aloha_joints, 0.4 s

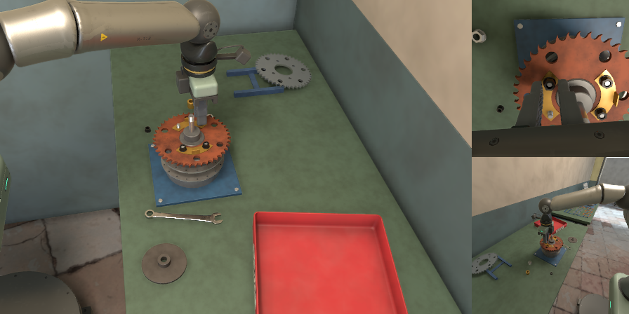R joints 27 37 52 83 -30 74 23, 600 54 133, 0 0 -100, 7 -100 0, 17. Torso joints 426. Camera 487 -669 777, 18 66 -73, 97 -22 4
[0.478, 0.652, 0.903, 1.448, -0.521, 1.294, 0.399, 0.15, 0.426]

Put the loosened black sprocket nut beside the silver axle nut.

[0.369, 0.590, 0.709, 1.445, -0.391, 1.255, 1.192, 0.15, 0.426]
